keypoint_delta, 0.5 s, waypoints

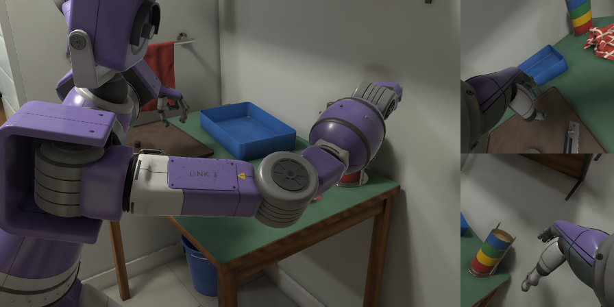R 341 396 1013, 27 82 50, 39 -57 72, 96, tips 15 -12 123, 21 106 124, 4 106 125, -13 107 122. L -194 545 1402, 8 100 3, -88 9 -47, 37, tips 15 -21 124, 24 -73 125, 6 -73 125, -10 -41 66. Base. Camera 1461, -1 43 90, 100 2 0

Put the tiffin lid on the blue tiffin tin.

R500500500t500500500r500500500 L355559569495499500496502498t500499500i500500500m500501500r500500500 B500500500
